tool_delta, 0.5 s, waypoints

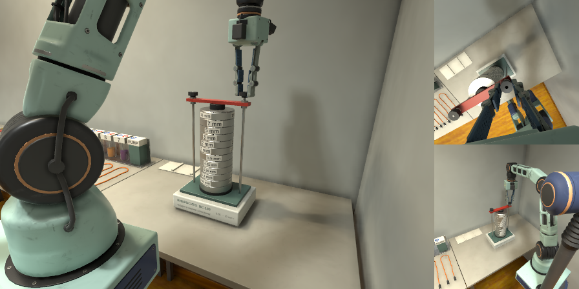R 82 55 703, 0 100 0, 74 0 -67, 29. Base. Camera 465, 0 31 95, 100 -2 0

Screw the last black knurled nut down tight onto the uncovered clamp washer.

R500500508500500522491
